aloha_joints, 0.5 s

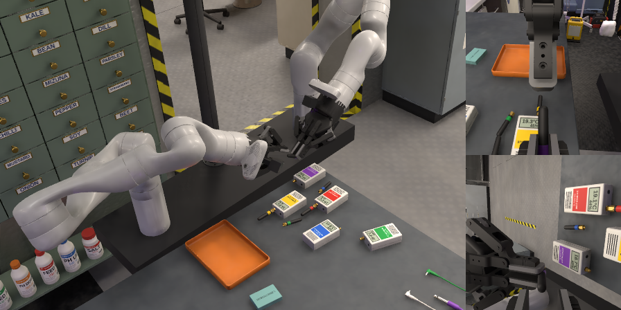R joints -53 74 -116 115 43 54 115, 395 -124 165, 0 82 -57, 0 -57 -82, 24. L joints -27 35 -68 114 -39 25 94, 395 -45 139, 0 -83 -56, -100 0 0, 8. Camera 1182 -837 971, -65 47 -60, 65 76 -10
[-0.467, 0.605, -1.180, 1.995, -0.676, 0.441, 1.644, 0.09, -0.924, 1.285, -2.028, 2.002, 0.744, 0.946, 2.002, 0.28]

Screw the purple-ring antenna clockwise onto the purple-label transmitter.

[-0.466, 0.605, -1.180, 1.995, -0.676, 0.441, 1.643, 0.00, -0.874, 1.281, -1.965, 2.041, 0.799, 0.848, 1.964, 0.28]
